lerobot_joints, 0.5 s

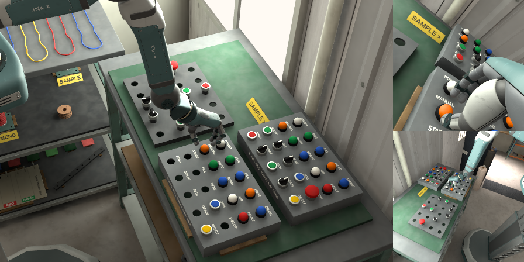R joints 25 70 100 -27 0, 558 -213 101, 0 0 -100, 91 -42 0, 31, tips 15 22 124, 21 67 126, 4 69 126. Torso joints 939. Camera -113 -1072 1276, 41 56 -72, 82 -58 2
{"j1.pos": 24.8, "j2.pos": 70.0, "j3.pos": 100.4, "j4.pos": -27.5, "j5.pos": 0.1, "grip.pos": 32, "thumb_x.pos": 14.9, "thumb_y.pos": 22.4, "thumb_z.pos": 124.3, "index_x.pos": 21.4, "index_y.pos": 67.4, "index_z.pos": 126.2, "middle_x.pos": 4.1, "middle_y.pos": 68.5, "middle_z.pos": 125.9, "t1.pos": 938.6}

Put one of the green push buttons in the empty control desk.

{"j1.pos": 15.6, "j2.pos": 61.5, "j3.pos": 110.0, "j4.pos": -28.4, "j5.pos": -0.2, "grip.pos": 43, "thumb_x.pos": 14.9, "thumb_y.pos": 18.9, "thumb_z.pos": 124.3, "index_x.pos": 21.3, "index_y.pos": 75.0, "index_z.pos": 125.0, "middle_x.pos": 4.1, "middle_y.pos": 74.5, "middle_z.pos": 124.8, "t1.pos": 938.6}
